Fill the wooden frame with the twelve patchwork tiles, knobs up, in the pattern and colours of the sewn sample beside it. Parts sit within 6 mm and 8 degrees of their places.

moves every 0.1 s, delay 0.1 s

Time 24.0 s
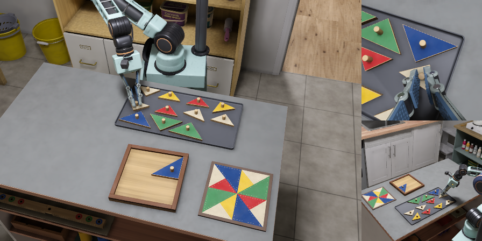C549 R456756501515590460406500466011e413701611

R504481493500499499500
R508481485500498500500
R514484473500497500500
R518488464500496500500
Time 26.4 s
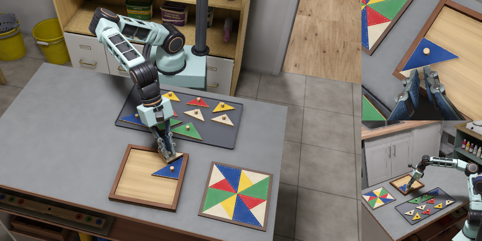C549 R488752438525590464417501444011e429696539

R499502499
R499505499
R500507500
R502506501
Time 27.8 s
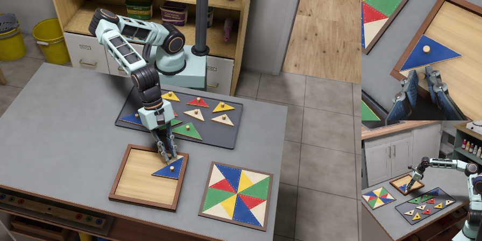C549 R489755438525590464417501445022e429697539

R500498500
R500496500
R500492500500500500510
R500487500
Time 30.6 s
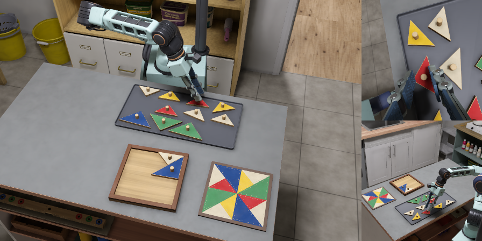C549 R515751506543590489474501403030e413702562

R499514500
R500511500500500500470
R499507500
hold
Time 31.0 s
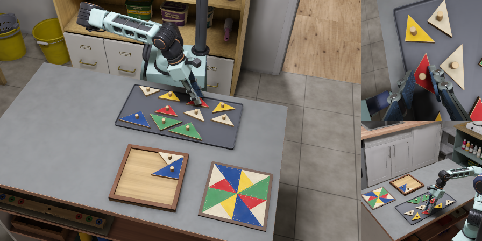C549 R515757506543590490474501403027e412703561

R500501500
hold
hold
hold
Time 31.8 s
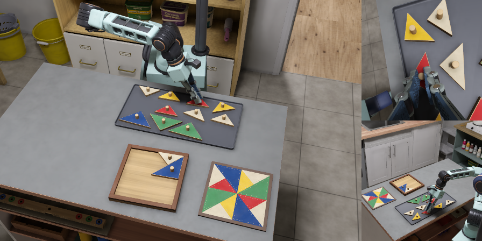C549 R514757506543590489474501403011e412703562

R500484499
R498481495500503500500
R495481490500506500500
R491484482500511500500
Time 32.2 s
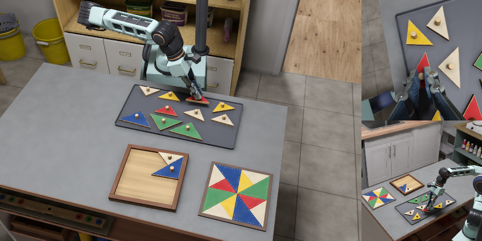C549 R514750505542590489473501404011e413701562

R488488475500515500500
R486493470499518500500
R485498469499519500500
R485499469499520500500
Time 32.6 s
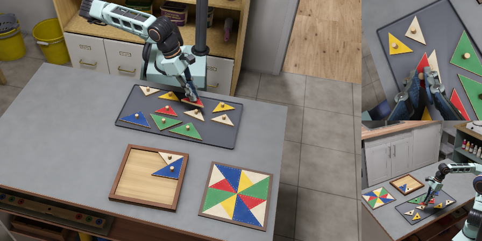C549 R509745495539590480453501412011e416696565

R485500468500520500500
R485500468500519501500
R485500468499519501500e518480502
R486499469499520500500e519480502
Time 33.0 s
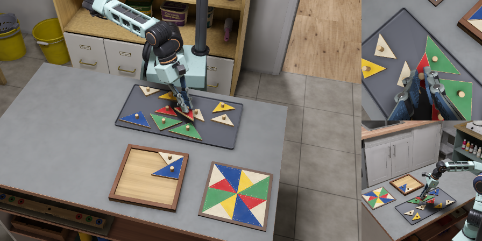C549 R503745481531590470430501429011e421689566

R485499469499520500500
R485500468499519500500
R486500469499519500500
R486499469499520500500
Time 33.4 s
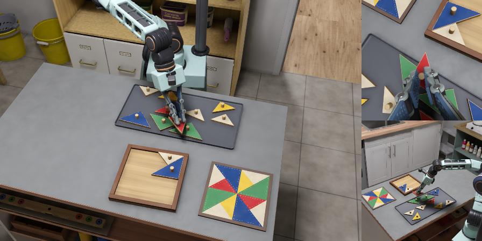C549 R496745467521590462412501453011e430681564

R486499468499519501500
R485499468499519501500
R485500468499520500500
R486501469499519500500
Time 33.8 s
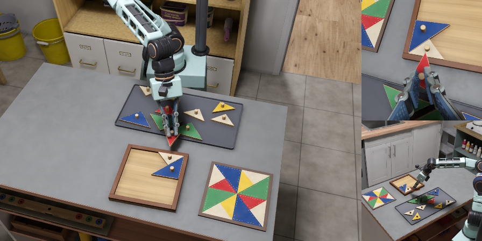C549 R489745451507590457401501485011e442676556

R486503469500519500500
R486506470500518500500
R487510472499517500500
R490512479499513501500
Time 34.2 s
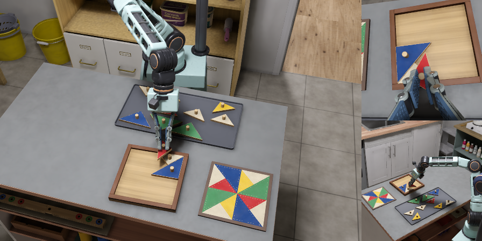C549 R483747437495590457401501513011e449677545

R495512487499508501500
R497510493500504500500
R499507498
R500504500
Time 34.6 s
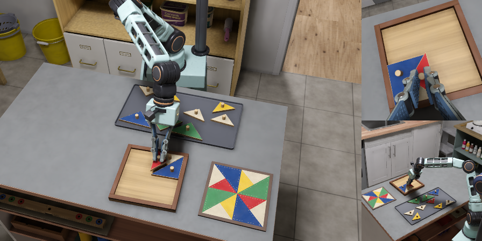C549 R481751432490590458403501524011e451679541

hold
hold
hold
R500501500500501500500
R500503500500501499500
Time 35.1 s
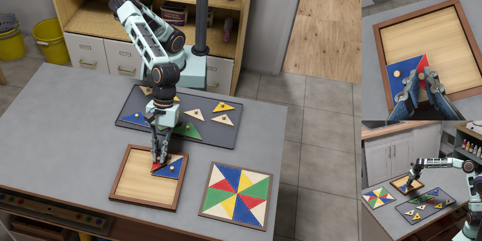C549 R481752432490590458403501524011e451679541

R500505500
R499505500
R500505500
R500505500
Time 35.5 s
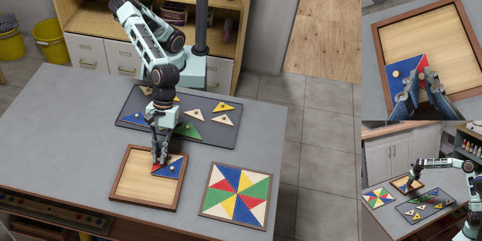C549 R481754432491590458403502525011e450679541

R502504500
R503503500
R502502500
hold
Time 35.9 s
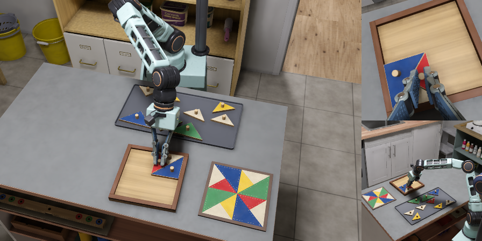C549 R481756432491590458403502525011e450680540

R500501500
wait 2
R500501500500500500510
R500501500500500500509
hold
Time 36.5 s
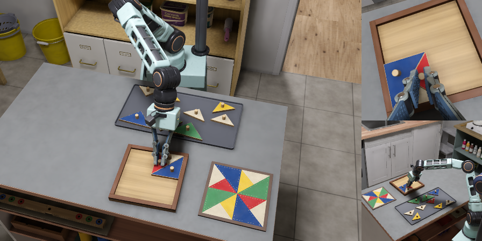C549 R481756432491590458403501525012e450680540

hold
R499499500
R500497500
R500492500500500500510
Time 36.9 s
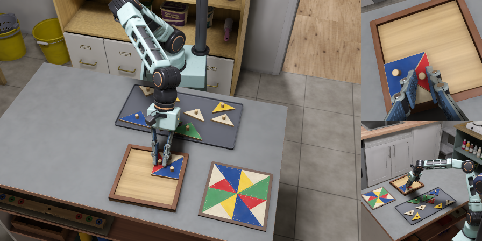C549 R481756432491590458403501525020e450680540

R501487500
R502485503500499500500
R505484509500496500500
R511486518500493500500
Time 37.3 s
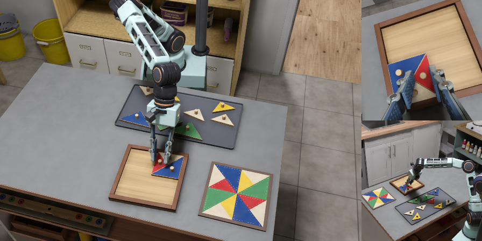C549 R482751433491590458403501524030e451678542

R517489527500489500500
R520492534500486501500
R522496538500484500500e492490530
R524500539500484500500e488494529
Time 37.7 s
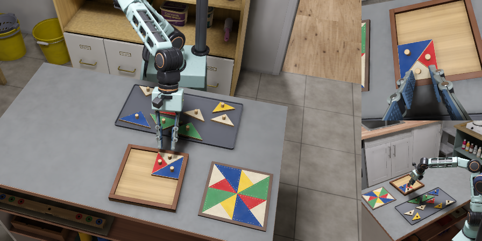C549 R489746446498590456400501505030e449672556

R523503539500484500500
R523505537500484500500
R522507536500485500500
R518509530501487499500
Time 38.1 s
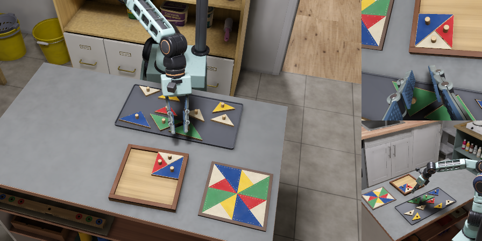C549 R498747461507589456401500484030e445671564

R513510521501491499500
R507510511501495499500
R504507505501497500500
R501504502
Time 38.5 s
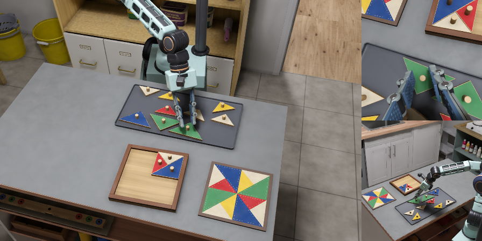C549 R504751471514589457404501470030e440673568

hold
hold
hold
R499507500
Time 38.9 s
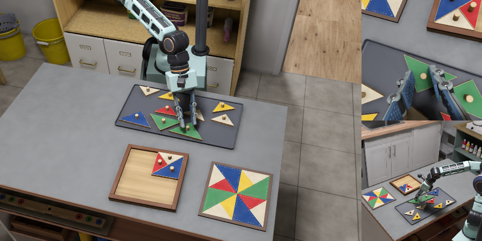C549 R504752472514590458405501469030e440673568

R499513500
R500514500
R500511500500500500470
R500507500
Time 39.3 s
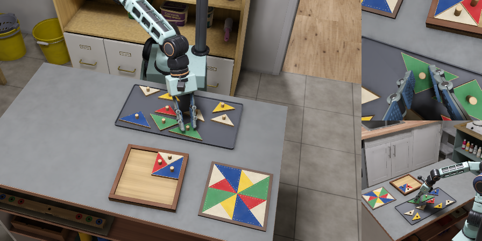C549 R504757472514590458405501469030e440673567

R500503500
hold
hold
hold
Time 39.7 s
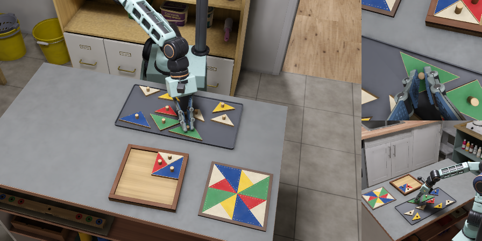C549 R504758472514590458405501469012e440673567

hold
R500497500
R500492500
R500487500
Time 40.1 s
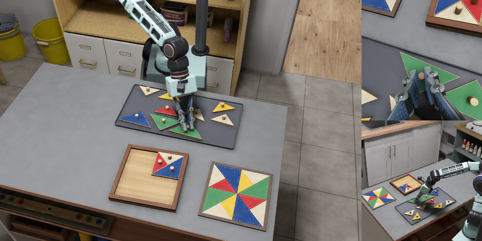C549 R504757472514590458405501469011e440673567

R499483499500501500500
R494481495500503500500
R489481490500506500500
R480484481500511500500
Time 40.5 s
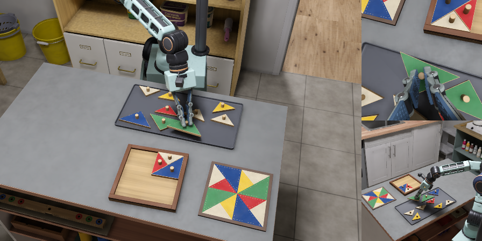C549 R502749470513590458404501473011e440673568

R473488475500515500500
R469493470500517500500
R467497469499518501500
R466500468499519501500
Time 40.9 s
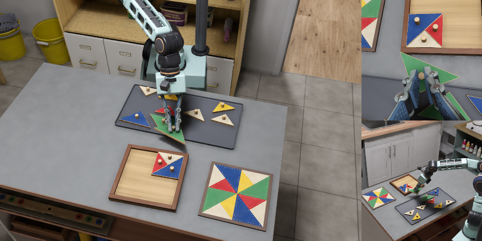C549 R490745458503590457400501495011e444671565

R465503468499519500500
R467507469499518500500
R470510472499516501500
R477511479499512501500
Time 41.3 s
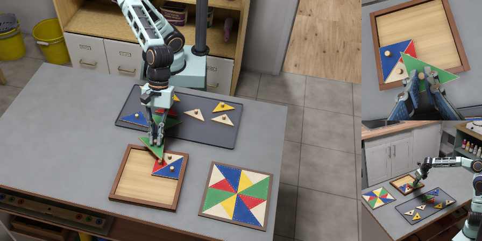C549 R474748443490590458403501525011e449673553

R485512487499508500500
R492510493500505500500
R498507497
hold
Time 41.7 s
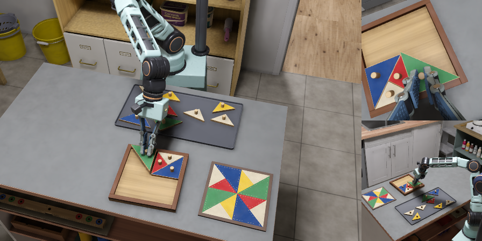C549 R470752439486590459406501533011e449675550

hold
hold
R501501500
R501503500499500500500
R501504500
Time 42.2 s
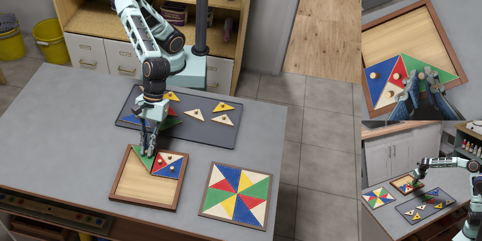C549 R470752439486590459406501533011e449675549

R500504500
R500505500
R500505500
R501504501
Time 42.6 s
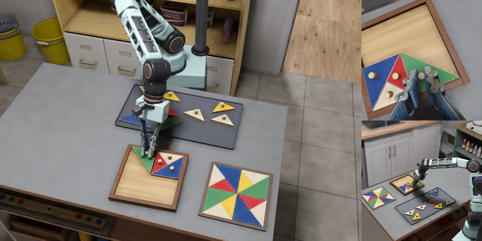C549 R471755439486590458406501533011e449675549

R501504501
R501502501
R501501500
hold
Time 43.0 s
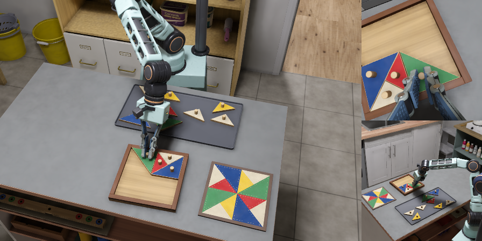C549 R471756440486590458406501533011e449675549

hold
R500500500500500500510
R500500500500500500509
hold
hold
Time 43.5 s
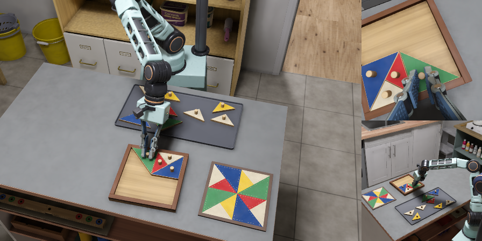C549 R471756440486590458406500533018e449675549

R500499500
R500496500
R500492500500500500510
R500488501
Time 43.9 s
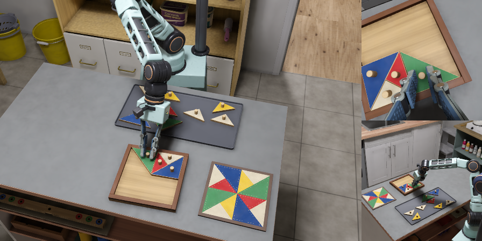C549 R471755440486590458406501533020e449675549

R501486505500498500500
R504485512500495500500
R507485524499491500500
R511488536499487500500
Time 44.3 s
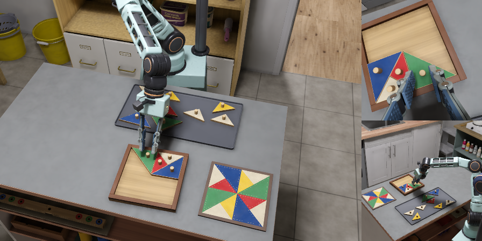C549 R472748444488589457404501528030e449671557

R513494546499484501500e486493546
R514500550499482500500e470505545
R513504551499482500500e464512543
R513507549499482500500e464517539
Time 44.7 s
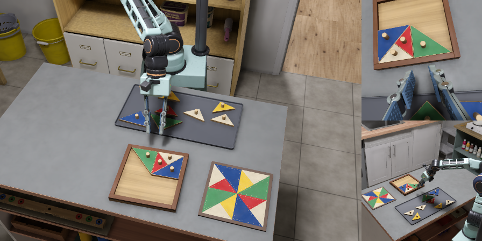C549 R477746461497588453400500507030e444670573

R512510541499485499500e469518530
R508511528500489499500e478515519
R505510516501493499500
R502507507
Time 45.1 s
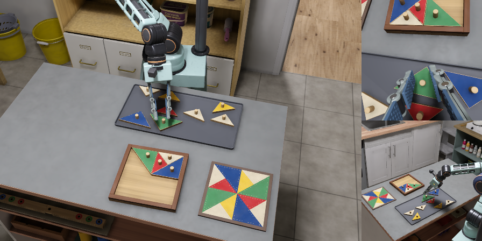C549 R482750479508587451401500485030e431676587

R501504502501499500500
hold
hold
R500500500
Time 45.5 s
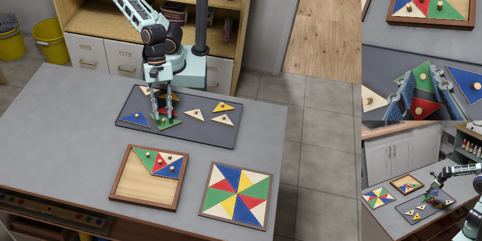C549 R482752480509587452402500482030e430677587

hold
R500504500
R500510500
R500513500
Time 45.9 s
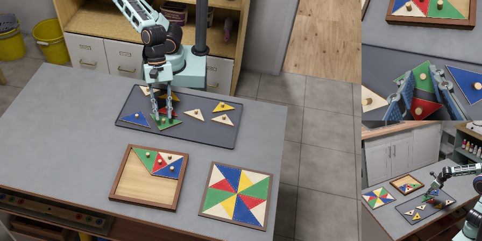C549 R482753480509587452402500482030e430677587

R500512500
R500509500500500500470
R500505500
hold
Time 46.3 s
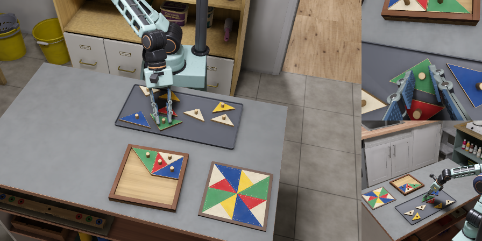C549 R482758480509587452402501482029e430677586

hold
hold
hold
hold
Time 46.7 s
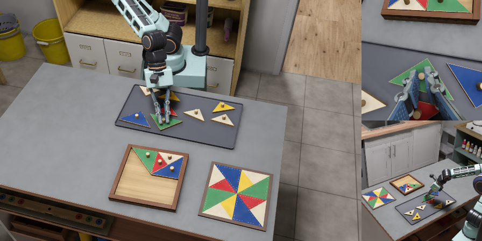C549 R482758480509587452402501482012e430677586

R500497500
R500492500
R499487500
R499483498
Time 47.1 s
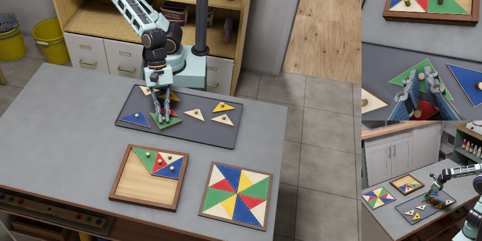C549 R482755481509588452402501482011e430677586

R499481491500502500500
R500481482500505500500
R499484470500508500500
R497488458499510500500
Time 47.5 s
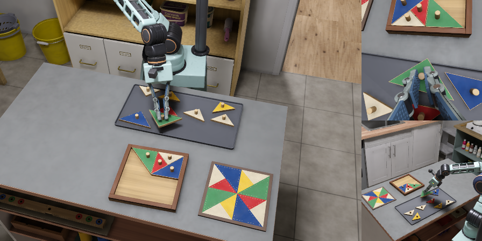C549 R482747475507588452401501487011e431676584

R497493450499512500500
R496496447499514500500
R496498447499514501500
R496499448498514501500
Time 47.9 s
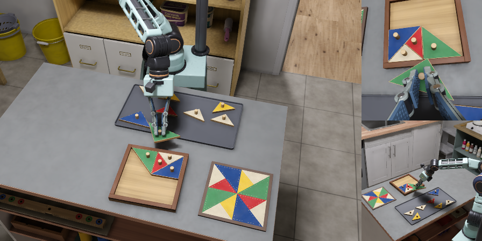C549 R481745453498588453400501506011e443671567

R496499446498514500500
R496500446499514500500
R496502446499514500500
R497504447499513501500
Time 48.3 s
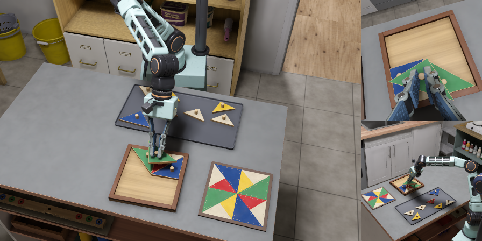C549 R479745427487588455404501529011e453679539

R496508449499513501500
R496512453499512501500
R497514464499509501500
R498514476499506501500
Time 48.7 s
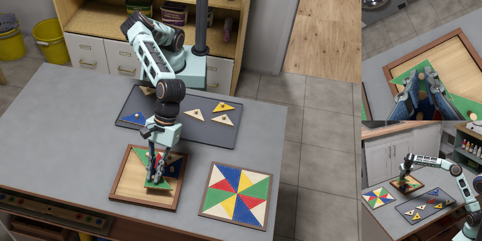C549 R478748409479588458410500544011e461689523

R499510489498503500500
R499507496499501500500
R499503499
hold
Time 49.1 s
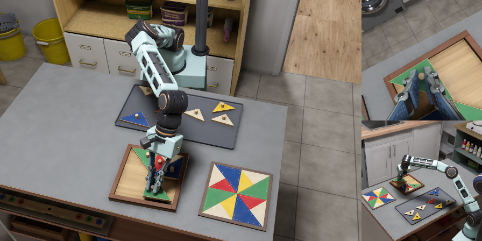C549 R477752404477588457412500547011e465695517

hold
hold
R500502500500501500500
R500504500
R500505500500501500500
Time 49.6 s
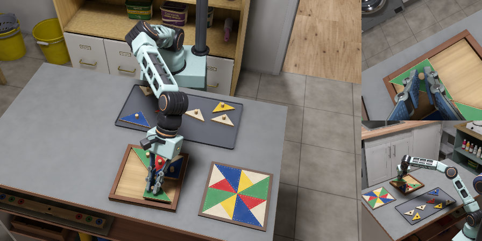C549 R478753404477588458412500548011e465696517

R500505500
R500505500
R500505499
R499505499
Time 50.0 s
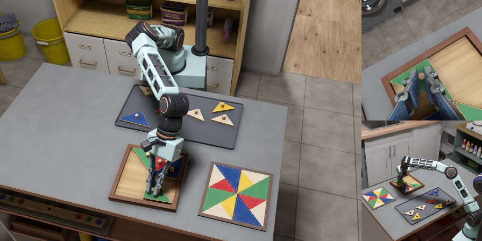C549 R477755404477588458413500549011e465696517

R500504498
hold
R500501500
hold
hold
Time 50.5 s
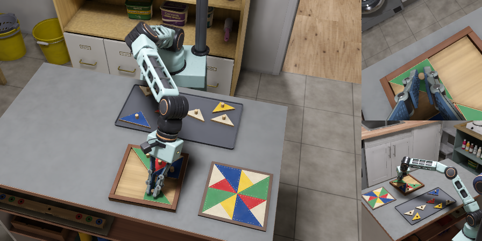C549 R477756404477588458413500549011e465696516

R500501500500500500510
R500501500500500500508
hold
hold
R500500499
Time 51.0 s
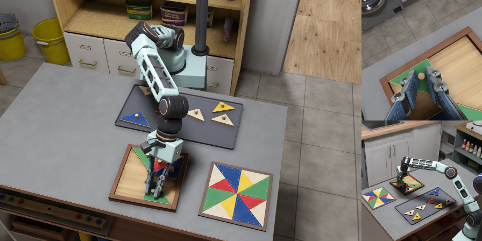C549 R477756404477588458413500549019e465696516

R500497499
R501492500500500500510
R501487501
R503485504500498500500
